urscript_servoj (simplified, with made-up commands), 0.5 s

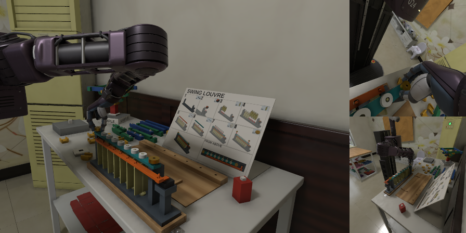R joints 111 70 -124 136 115 -49 -55, 293 -141 928, 0 0 -100, -24 97 0, 20, tips 12 22 104, 20 52 106, 5 56 105, -8 35 48, -18 35 43. Torso joints 636. Base. Camera -162 -745 1143, 82 52 -23, 54 -84 2
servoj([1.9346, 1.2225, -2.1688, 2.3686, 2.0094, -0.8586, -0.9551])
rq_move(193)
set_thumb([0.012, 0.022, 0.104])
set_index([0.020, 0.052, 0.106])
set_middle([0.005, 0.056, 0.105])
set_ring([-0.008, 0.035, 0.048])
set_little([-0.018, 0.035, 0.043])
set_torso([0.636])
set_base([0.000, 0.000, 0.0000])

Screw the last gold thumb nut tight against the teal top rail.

servoj([1.8263, 0.9102, -2.0508, 2.1660, 2.2207, -1.2812, -1.6945])
rq_move(154)
set_thumb([0.013, 0.017, 0.104])
set_index([0.020, 0.063, 0.105])
set_middle([0.006, 0.061, 0.106])
set_ring([-0.008, 0.034, 0.052])
set_little([-0.018, 0.033, 0.048])
set_base([0.000, 0.000, 0.0001])
